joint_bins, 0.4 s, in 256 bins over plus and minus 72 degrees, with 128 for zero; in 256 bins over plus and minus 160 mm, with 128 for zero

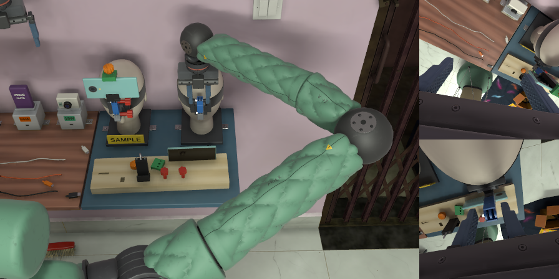R joints -25 110 32 113 -72 87 -132, 637 -509 243, 1 -1 -100, -26 -97 0, 38. L joints 122 20 -96 83 -61 98 -116, 771 -43 436, 0 0 -100, 0 -100 0, 110. Torso joints 522. Camera -385 -261 1184, 66 -18 -73, -27 -96 -1

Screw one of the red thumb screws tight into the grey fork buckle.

132 129 129 128 131 132 130 88 128 128 128 128 128 128 128 255 128
